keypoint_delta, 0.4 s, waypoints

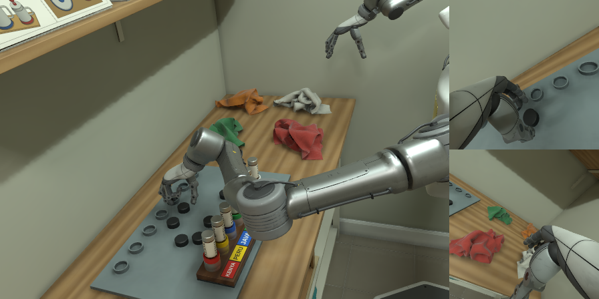R 379 501 1492, 0 100 0, -87 0 49, 104, tips 9 -10 133, 25 112 135, 7 113 135, -11 113 131. L -220 751 1055, 0 100 0, 98 0 -20, 52, tips 13 -17 134, 26 -85 136, 6 -85 136, -11 -43 71. Base. Camera 1602, -6 49 87, 99 12 0

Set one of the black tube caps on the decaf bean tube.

R500500500500500500500500500 L499523499466501506532501492t503488500i500512500m500510500r500500500 B500500500
